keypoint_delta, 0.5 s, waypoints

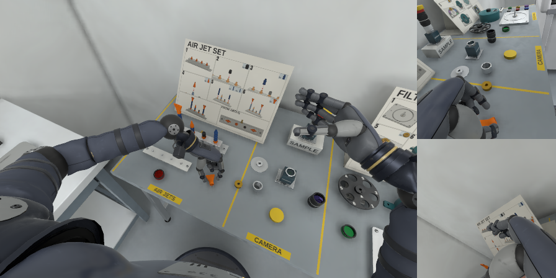R 186 276 269, -94 3 35, 35 6 94, 96, tips 15 -12 123, 21 106 124, 4 106 125, -13 107 122, -28 104 102. L 11 596 271, 6 91 -42, -99 0 -14, 15, tips 15 -25 125, 15 -68 126, 7 -43 74, -9 -40 66, -21 -39 60. Base. Head 16 54. Camera 1501, 0 81 59, 100 0 0

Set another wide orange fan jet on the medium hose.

R500500500 L501529500495500500504500502t500500500i500500500m500500500r500500500l500500500 B500500500
